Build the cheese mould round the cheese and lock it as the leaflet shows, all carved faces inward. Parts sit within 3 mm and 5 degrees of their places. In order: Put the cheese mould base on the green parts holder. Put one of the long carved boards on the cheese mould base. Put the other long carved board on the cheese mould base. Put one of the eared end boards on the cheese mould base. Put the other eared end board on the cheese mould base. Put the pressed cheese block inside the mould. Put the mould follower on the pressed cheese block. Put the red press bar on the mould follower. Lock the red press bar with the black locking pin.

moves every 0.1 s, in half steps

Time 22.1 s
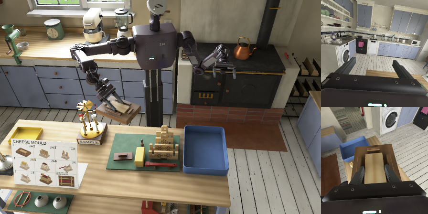C541 R433737532565567465453500412061e353700629 L593719577490508401401495510110e566768686

B516545493
B514539493
B512534495
B510529496
B509524496
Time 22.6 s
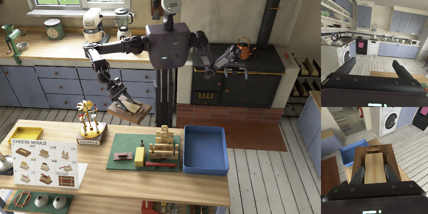C541 R449737532565566463450500413061e374701628 L610717573487507401401496513110e589768680

B507517497
B504511498
B501505499
hold
hold
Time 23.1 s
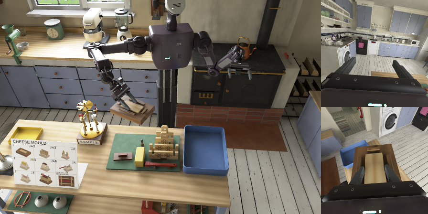C541 R453736531565566462450500414061e379700629 L615717572487507401401496513110e594768678

hold
hold
hold
hold
hold
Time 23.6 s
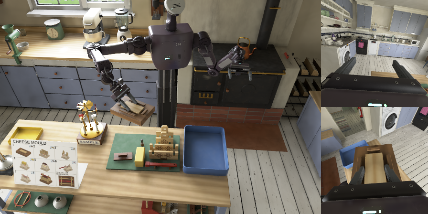C541 R454737530565567463450500413061e380701628 L615717571487507401401496513110e595768678

hold
hold
R491512511499502498500 L496500501
R485528520499504498500
R479552531500508500500
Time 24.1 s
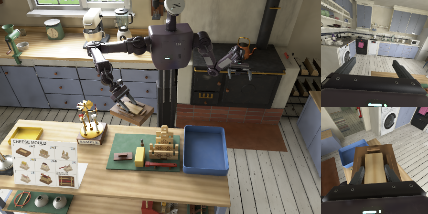C541 R452741533564566460448499415061e379699632 L615717571487507401401496513110e595768678

R475570539500510500500
R472584544502510499500
R471588543500510497500
R471592543500512497500 L496500501
R471592543500512500500
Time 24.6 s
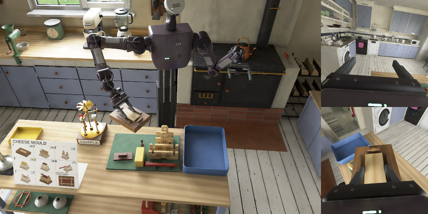C541 R445766544559566454439500421061e378692643 L615717571487507401401496513110e595768678

R472590542500510500500
R471590543502510499500
R471590543502512499500
R471590543500512500500
R471588543500512500500
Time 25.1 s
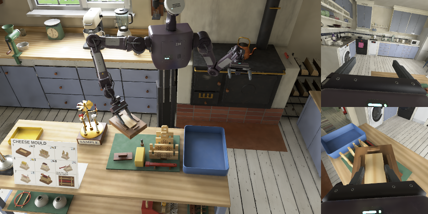C541 R438788553554566448431499427061e378692642 L615717571487507401401496513110e595768678

R471590543502512499500
R471588543500510497500
R471588543499510498500
R474586540500512500500
R475584536500510500500
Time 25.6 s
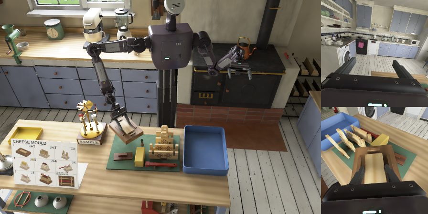C541 R431816565548566442423500436061e378702635 L615717571487507401401496513110e595768678

R484572524500506500500
R490556513
R495536504
R495520504
R497508503
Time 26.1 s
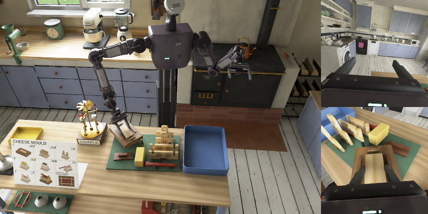C541 R429828568547567442422500437061e380712630 L615717571487507401401496513110e595768678

hold
hold
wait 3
R494498499
R492500499
R493500501
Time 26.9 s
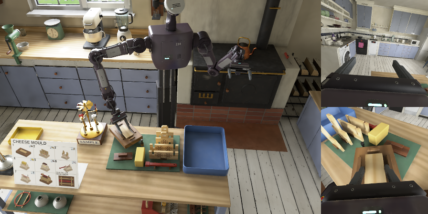C541 R429828567547567442422500437061e380712630 L615717571487507401401496513110e595768678

hold
hold
R500514503
R501526502497500497500
R501528502
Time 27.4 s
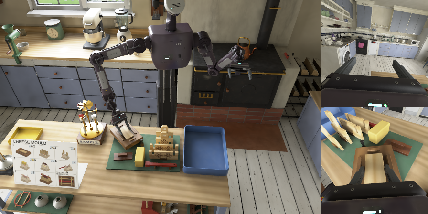C541 R429831567548566441422500437061e381715629 L615717571487507401401496513110e595768678

R498522501
R498518504
R497512503
Re501498494
hold
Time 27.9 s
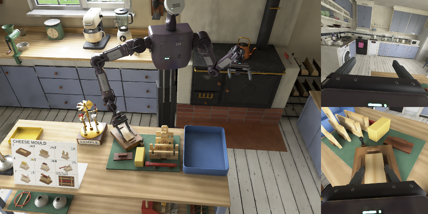C541 R430835567548566441422500437061e382719627 L615717571487507401401496513110e595768678

hold
hold
R497504500500500500510
R497504500500500500503
hold
hold
